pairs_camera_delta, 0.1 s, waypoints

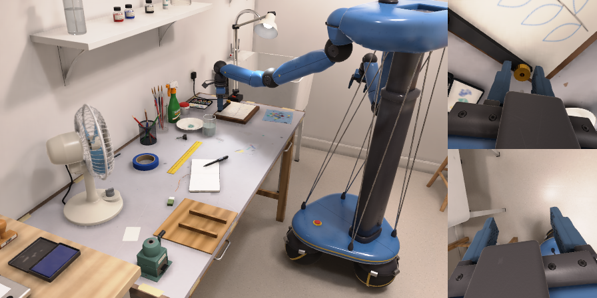R 807 -371 2356, -4 58 82, 94 31 -18, 80. L -21 -238 2178, -2 88 48, 6 48 -87, 33. Base. Camera 1660, 2 -87 -48

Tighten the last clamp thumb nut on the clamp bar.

R: position x=+0 y=+0 z=+0 rotation rx=+0.1 ry=-0.2 rz=+0.1 | L: position x=-1 y=+0 z=+0 rotation rx=+0.4 ry=-14.0 rz=-7.7 | base forward=+0 left=+0 turn_left=+0.0
